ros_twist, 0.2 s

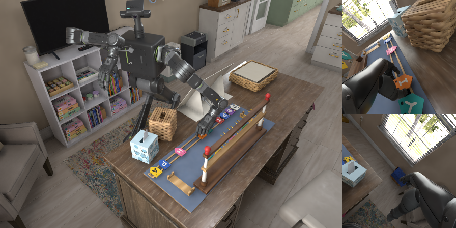R 430 77 1148, 0 0 -100, 100 0 0, 96, tips 15 -12 123, 21 106 124, 4 106 125, -13 107 122, -28 104 102. L 256 542 821, -4 -14 -99, -95 31 0, 31, tips 15 -15 125, 15 -79 126, 7 -44 75, -10 -40 66, -22 -39 60. Base. Camera 1325 866 1838, -70 -35 -62, -43 90 -1

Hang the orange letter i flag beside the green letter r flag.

right_twist: {linear: {x: 0.000, y: 0.000, z: 0.000}, angular: {x: 0.00, y: 0.00, z: 0.00}}
right_gripper: {position: 0.096}
right_thumb: {thumb_x: 0.000, thumb_y: 0.000, thumb_z: 0.000}
right_index: {index_x: 0.000, index_y: 0.000, index_z: 0.000}
right_middle: {middle_x: 0.000, middle_y: 0.000, middle_z: 0.000}
right_ring: {ring_x: 0.000, ring_y: 0.000, ring_z: 0.000}
right_little: {little_x: 0.000, little_y: 0.000, little_z: 0.000}
left_twist: {linear: {x: -0.001, y: 0.001, z: -0.045}, angular: {x: 0.00, y: 0.00, z: 0.00}}
left_gripper: {position: 0.030}
left_thumb: {thumb_x: 0.000, thumb_y: 0.000, thumb_z: 0.000}
left_index: {index_x: 0.000, index_y: 0.000, index_z: 0.000}
left_middle: {middle_x: 0.000, middle_y: 0.000, middle_z: 0.000}
left_ring: {ring_x: 0.000, ring_y: 0.000, ring_z: 0.000}
left_little: {little_x: 0.000, little_y: 0.000, little_z: 0.000}
cmd_vel: {linear: {x: 0.000, y: 0.000}, angular: {z: 0.00}}
